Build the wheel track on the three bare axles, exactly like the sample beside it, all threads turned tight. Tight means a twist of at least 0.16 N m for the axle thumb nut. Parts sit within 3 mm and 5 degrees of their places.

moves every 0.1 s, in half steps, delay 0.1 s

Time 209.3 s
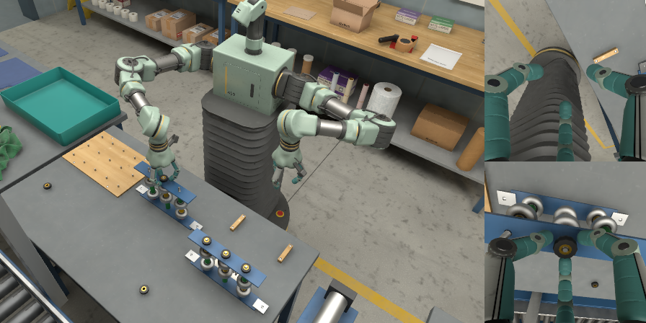C545 R442745468500600500563500422035t500474647i522513647m478513647e410678531 L544727454500600500440500420059t500537646i533481646m467481647e613680466

R500496504500366500500
R499498503500364500500
R499498503500364500500
R499498503500364500500
R499498503500364500500
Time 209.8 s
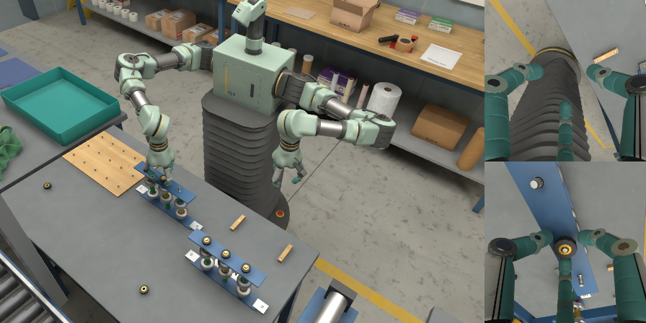C545 R442744468500600500599500515035t500474647i522513647m478513647e411675531 L544727454500600500440500420059t500537646i533481646m467481647e613680466

R500498504500366500500
R500498504500366500500
R500496504500364500500
R499496503500364500500
R499496503500364500500
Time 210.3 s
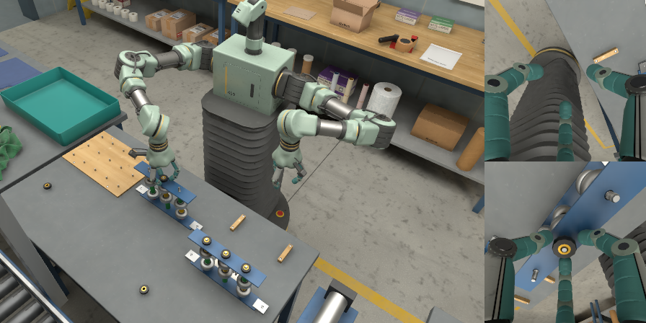C545 R442744468500600500527500596035t500474647i522513647m478513647e412672531 L544727454500600500440500420059t500537646i533481646m467481647e613680466

R501498502500364500500
R500498504500364500500
R500498504500364500500
R499496503500366500500
R499498503499366498500
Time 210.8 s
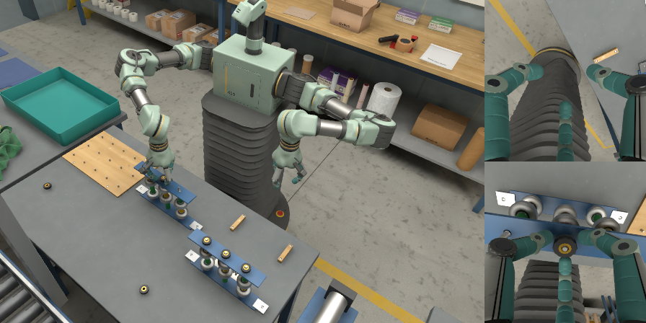C545 R442744468500600500439499579035t500474647i522513647m478513647e412671531 L544727454500600500440500420059t500537646i533481646m467481647e613680466

R499498503499364498500
R499498503500364500500
R500496504498364501500
R500498504500364500500
R500498504500364500500t500505500i496497500m504498500
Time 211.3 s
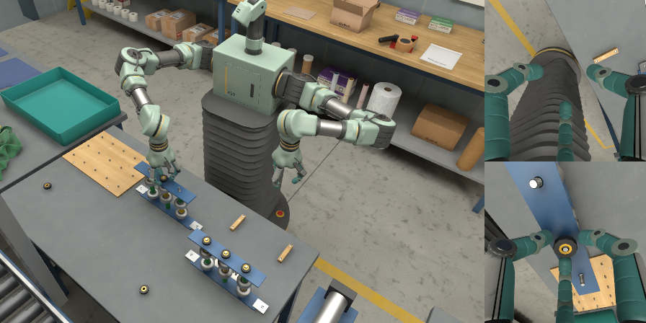C545 R442744468500600500401500487035t500474647i522513647m478513647e413669531 L544727454500600500440500420059t500537646i533481646m467481647e613680466

R499498503500364500500i495497500
R499496503500366500500t500506500i495497500m505497500
R499498503500366500500t500505500i495497500m505497500
R499498503500380500500t500502499i497497498m502499499
R499498503500460500500t500506497i492494495m507496496
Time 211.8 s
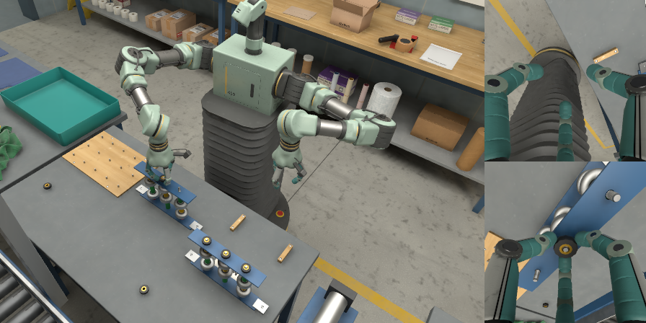C545 R442744468500600500469500405026t500480647i518511648m481510647e413668531 L545727454500600500440500420059t500537646i533481646m467481647e613680466

R500498504500552500500t500508496i490493494m510495495
R500498504500622500500
R500496504500642500500
R500496504500646500500
R499496503500646500500t500508496i488494494m510494495
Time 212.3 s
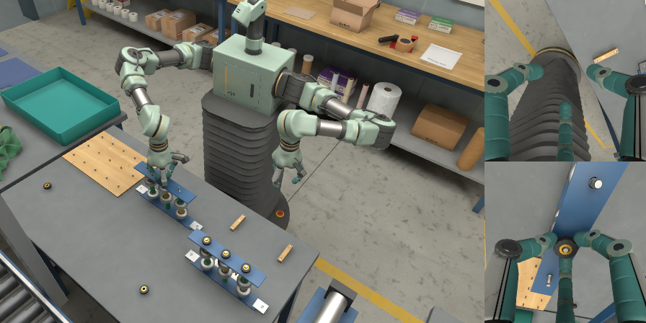C545 R442745468500600500421500439024t500480646i518510646m483511646e413669531 L544727454500600500440500420059t500537646i533481646m467481647e613680466

R499496503498646501500t500509496i486494494m511493495
R500496504498646501500t500510496i485493493m512492494
R500496504498646501500
R500496504499646498500
R500496504499646498500t500510495
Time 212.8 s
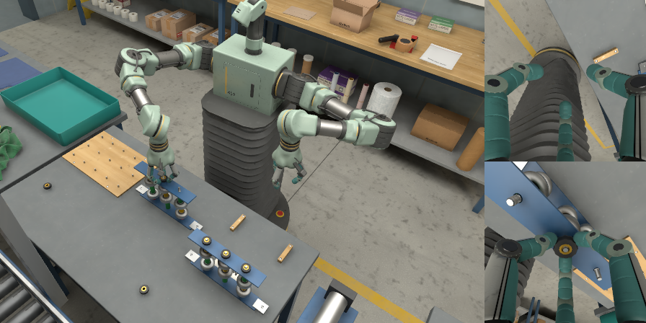C545 R442745468500600500410500544024t500480646i518510646m483510646e413670531 L544727454500600500440500420059t500537646i533481646m467481647e613680466

R500496504500646500500
R500496504500646500500
R500496504500646500500
R500496504500646500500
R500496504500646500500
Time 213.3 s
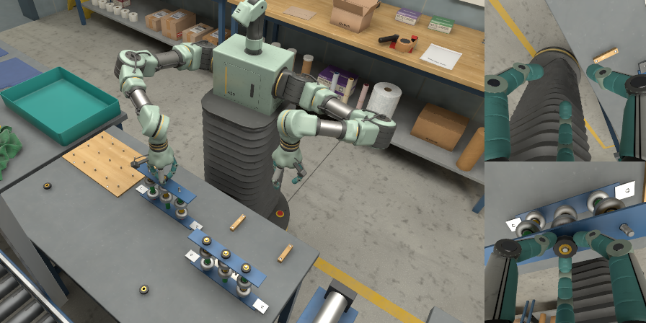C545 R442745468500600500501500600024t500480646i518510646m483510646e412672531 L544727454500600500440500420059t500537646i533481646m467481647e613680466

R500496504500646500500
R500496504500646500500
R500496504500646500500
R500496504500646500500
R500496504500646500500
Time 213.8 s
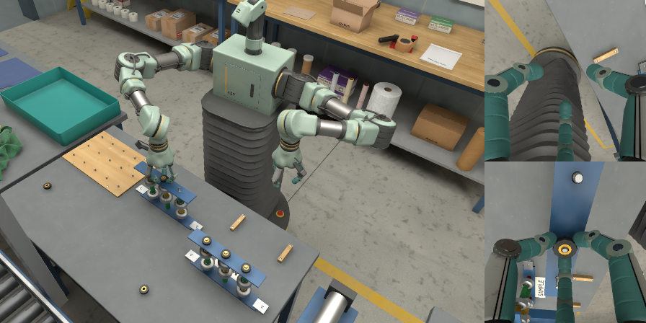C545 R442745468500600500590500543024t500480646i517510646m482509646e411674531 L544727454500600500440500420059t500537646i533481646m467481647e613680466

R500496504500646500500
R500496504500648500500
R500496504500646500500t500508497i490495496m510495496
R500496504500646500500t500503499i496498499m503498499
R500496504500638500500t500499500i501500500m499500500
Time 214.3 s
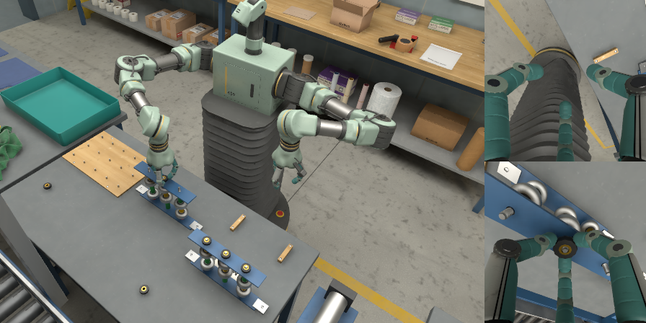C545 R442745468500600500578500437024t500480646i517510647m482510646e410677531 L544727454500600500440500420059t500537646i533481646m467481647e613680466

R500496504500598500500t500498500i502501500m498501500
Rt500496500i503501500m497501500
Ri502502499m498501499
Rm498500499
Ri502502500m499501500
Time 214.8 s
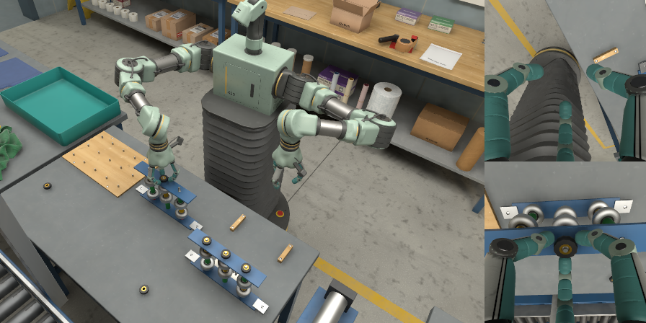C545 R442744468500600500534500406032t500476646i520512646m479512646e410679531 L545727455500600500440500420059t500537646i533481646m467481647e613680466

R499498503500492500500t500499500
R499498503500450500500
R499498503498402501500t500499500
R499498503498368501500
R501496502500356500500
R500496504500354500500
